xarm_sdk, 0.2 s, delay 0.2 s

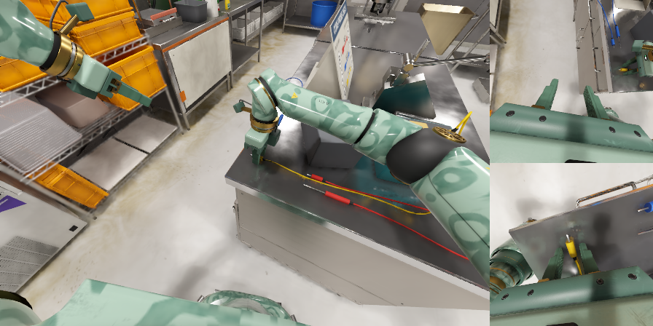R 526 26 17, -1 2 -100, 94 -35 -1, 32. L 513 326 196, 52 -30 -80, -50 -87 0, 50. Base. Camera 177 12 428, 61 10 -79, 16 -99 0
right.set_servo_cartesian([526.4, 26.4, 17.4, -179.2, -1.1, 69.7])
right.set_gripper_position(244)
left.set_servo_cartesian([512.9, 326.0, 196.1, 179.9, -36.7, -30.0])
left.set_gripper_position(384)
base.move(0.0, 0.0, 0.0)

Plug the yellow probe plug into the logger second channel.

right.set_servo_cartesian([526.2, 26.7, 6.9, -179.2, -1.1, 69.7])
base.move(-0.1, -0.2, 0.0)
